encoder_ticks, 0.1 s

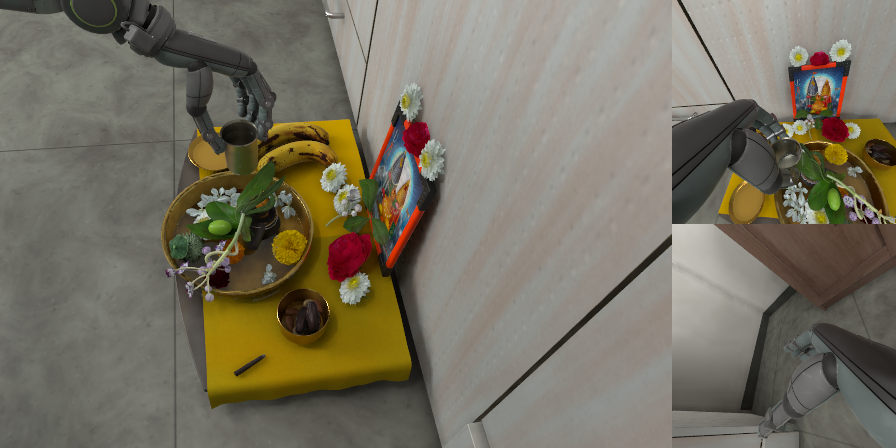R joints -26 22 133 -27 -49 153, 449 -466 335, 98 13 -12, 9 -94 -34, 114, tips 18 -13 147, 25 124 148, 5 125 149, -15 125 145, -33 123 122. L joints -11 59 98 63 -40 31, 508 578 232, 15 -39 -91, -94 -35 -1, 44, tips 18 -25 148, 25 -87 149, 4 -86 149, -15 -82 145, -32 -84 130. Torso joints 173. Camera 502 21 803, 17 56 -81, 98 -17 9
1749,2304,3566,1738,1489,3785,114,18,-13,147,25,124,148,5,125,149,-15,125,145,-33,123,122,1926,2721,3168,2763,1590,2397,44,18,-25,148,25,-87,149,4,-86,149,-15,-82,145,-32,-84,130,173

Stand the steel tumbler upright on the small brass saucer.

1750,2303,3566,1738,1489,3785,114,18,-13,147,25,124,148,5,125,149,-15,125,145,-33,123,122,1883,2739,3167,2641,1623,2599,29,19,-43,145,24,-75,147,5,-80,148,-15,-81,145,-32,-85,130,173
